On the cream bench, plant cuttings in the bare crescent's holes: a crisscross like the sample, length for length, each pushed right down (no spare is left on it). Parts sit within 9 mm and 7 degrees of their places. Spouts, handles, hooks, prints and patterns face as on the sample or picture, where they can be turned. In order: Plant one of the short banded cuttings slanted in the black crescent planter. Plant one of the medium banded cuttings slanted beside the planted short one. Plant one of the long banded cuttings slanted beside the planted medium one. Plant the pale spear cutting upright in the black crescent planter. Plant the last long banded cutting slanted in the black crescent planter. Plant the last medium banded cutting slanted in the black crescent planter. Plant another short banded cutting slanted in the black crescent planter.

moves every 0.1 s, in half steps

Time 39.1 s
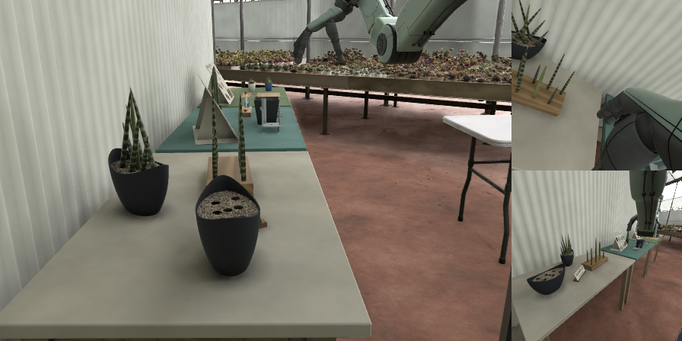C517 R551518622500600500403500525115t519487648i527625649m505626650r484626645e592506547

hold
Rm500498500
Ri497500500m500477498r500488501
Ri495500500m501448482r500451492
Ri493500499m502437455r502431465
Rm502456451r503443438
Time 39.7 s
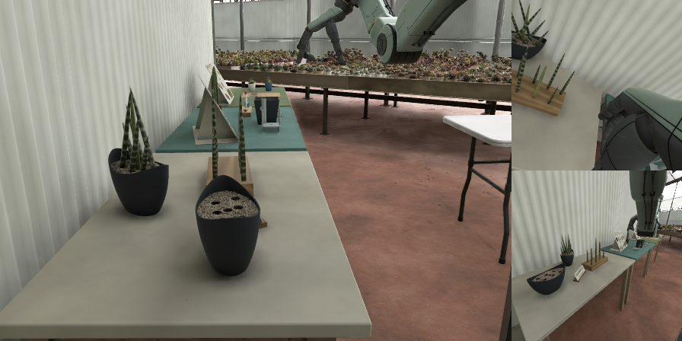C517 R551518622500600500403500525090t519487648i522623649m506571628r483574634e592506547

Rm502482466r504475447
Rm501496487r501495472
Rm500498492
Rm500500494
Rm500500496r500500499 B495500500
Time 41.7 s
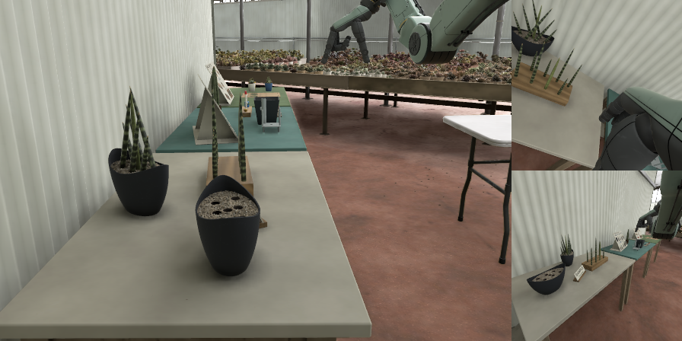C517 R570518617500600500403500525080t520487647i520621650m508553590r487548580e612506542

R481514498496504503500t500507501i500493500
R469524496494508504500t500510501i500491500
R453534496490512507500t500511500i500491500
R440544496486518511500t500510500i500491500
R435548498483524512500t500510500i500490500
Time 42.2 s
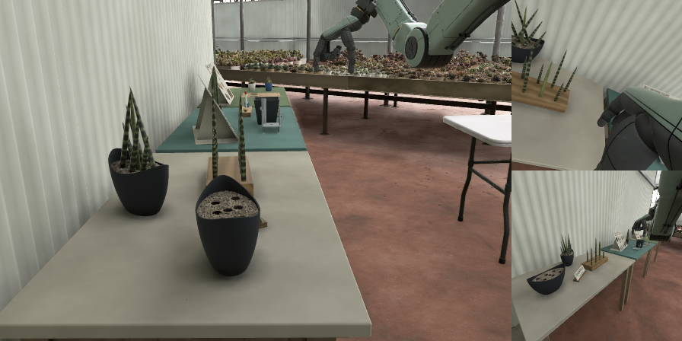C517 R560526616494599492406497535059t520501649i520607650m508553590r487548580e608509539

R432552495482526514500t500510500i500489500
R430554494483526517500t500511500i500489500
R426556492483526517500t500511500i500489500
R425556491484526515500t500510500i500490500
R423556490484528515500t500510500i500490500
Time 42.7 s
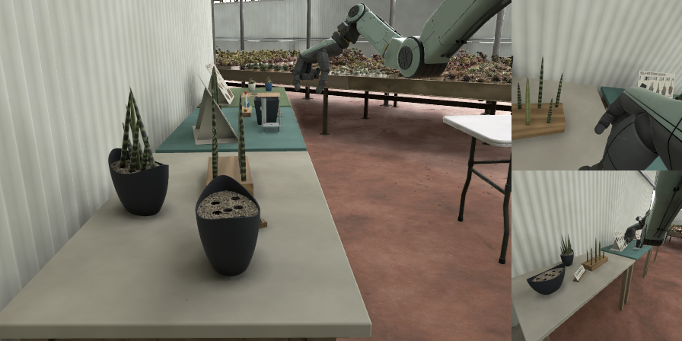C517 R539541613477595478418494557034t520518649i520590650m508553590r487548580e602515534

R422558488484528515500t500510500i500495500
R420556487484528515500t500510500i500495500
R420556487484528515500t500501499i500496499
R423556486486528516500t501510498i502484497m500500498r500500498
R425556485486528516500t500501500i500498500m500500501r499500500
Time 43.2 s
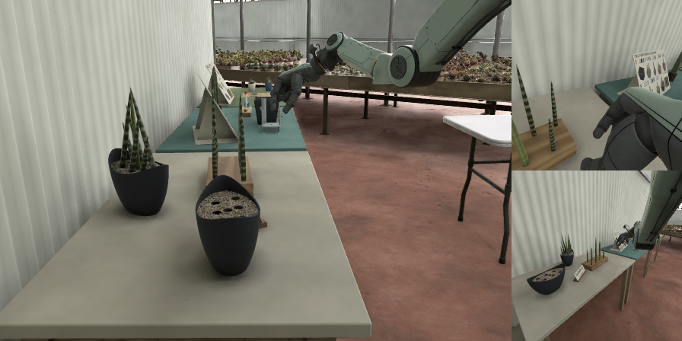C517 R516557610458586471437495577017t520529648i521579649m508552589r487548579e595520526

R432552486483528517500t500502501m500500501r500500501
R436546486483526517500t500504500i500498500m500500501r500501500
R446540484487522514500t501516496i502484496m500500496r500500497
R456534486490516511500t500502500i499500500m500500499r500499500
R467524487495510506500t499494502i499509502m500500501r500500501
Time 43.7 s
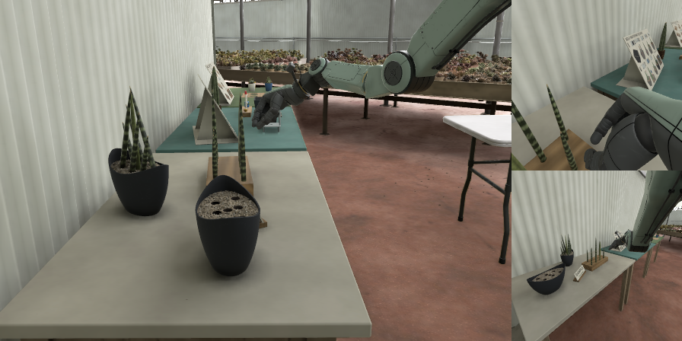C517 R499569605442575470455500589001t521540647i522569648m508552587r486548578e590522521

R477514492t499491502r500500502
R489508495
R496502498
hold
hold
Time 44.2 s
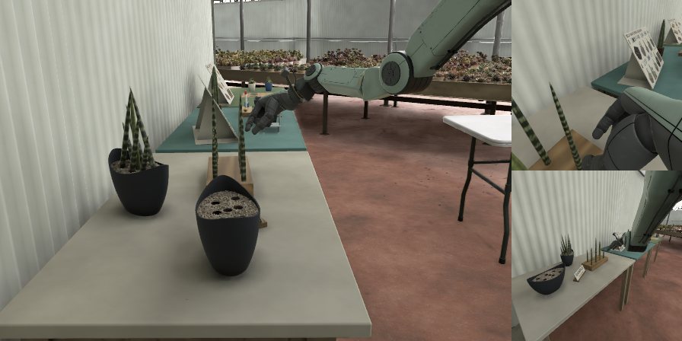C517 R496571604440575471456500590015t519532649i521581650m508553590r486548580e588522520

R493504497499500502500
R484512492t500502500i500498500
R476516489502502501500t500505500i500494500
R475518488
R474520485500500500500t500504500i501494500
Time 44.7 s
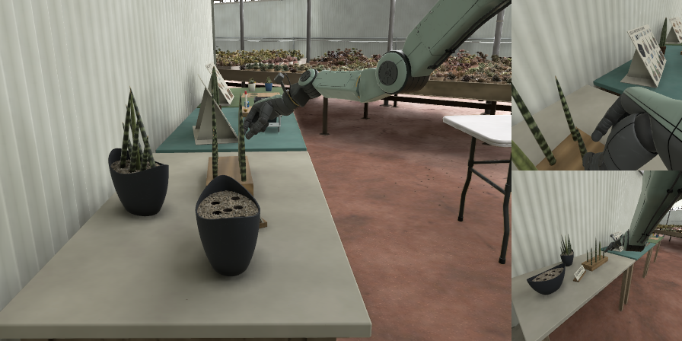C517 R491574602439574471457500590009t520536649i521576650m508552589r486548580e586522520

R475514488t500504500i501494500
R481514489i501494500
R486512491t500504500i501494500
R491504496t500504500i501494500
Rt500504500i501494500
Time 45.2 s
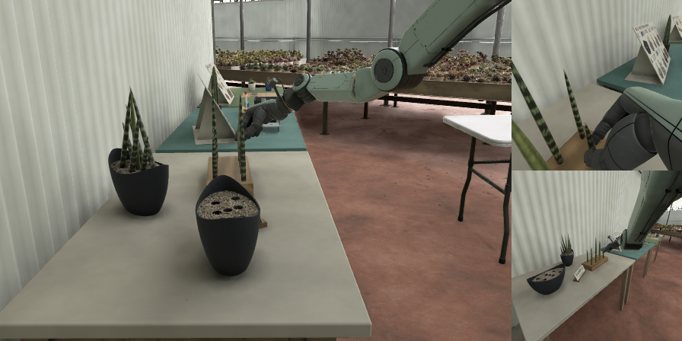C517 R486577599439574471457500590000t520541649i522567651m508552589r486548580e583520520

Rt500502499i500497498
Rt501507498i501493497m500500498r500500498
Rt501512496i501489495m500500496r500500496
R500500500t501512496i502488496
Rt501512497i502488496m500500496r500500496
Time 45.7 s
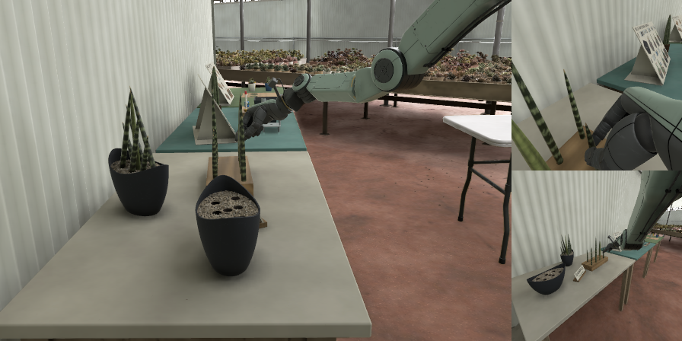C517 R486577599439574471457500590000t520543648i522566650m508553586r486548576e583520520

Rt501511497i502488496m500500496r500500497
R500496500m500500496r500500497
R500484500m500500496r500501497
R500468500
R500454500m500500496r500501497
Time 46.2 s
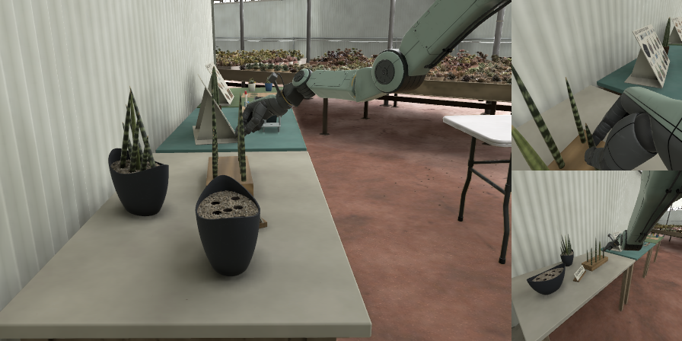C517 R486572600439574471457500590000t520543648i522565650m508553580r486549571e584521519

R501444498
R499432497m500501497r500501497
R497422496500498500500
R492408489502494501500
R487398481503490499500r500502499
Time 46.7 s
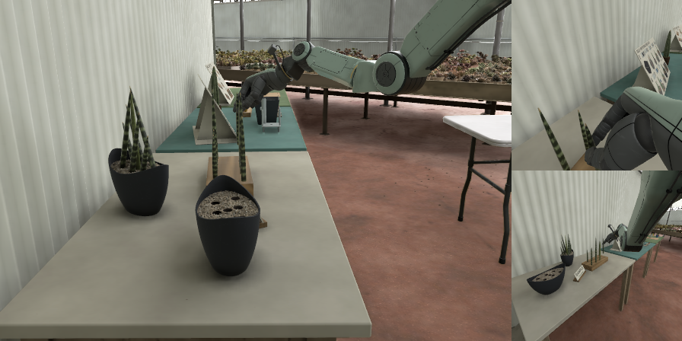C517 R485551598440575471455499589000t519543648i522565650m508554576r486550568e584522518

R479400466505486498500
R469408452508480497500
R460422439508474497500
R452434427509470495500
R450450417511466496500
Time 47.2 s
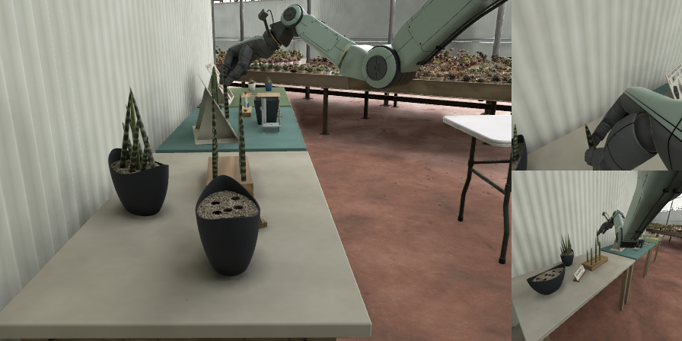C517 R476529581450579465436493577000t519543648i522565650m508554576r486552567e578518518

R454464410511466496500
R462474403510470498500
R471478396507472499500
R482484392505474498500
R488490393505478498500
